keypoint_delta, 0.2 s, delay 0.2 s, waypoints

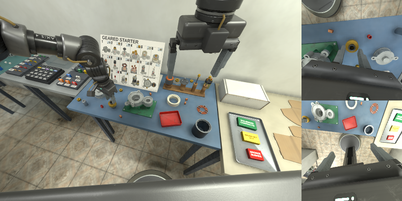R 112 187 245, 0 100 0, 100 0 6, 110. L -223 487 398, 0 100 0, -83 0 56, 38. Base. Camera 563, 0 78 63, 100 0 0

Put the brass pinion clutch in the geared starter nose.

R500500500 L499509499500501501500501501 B500500500
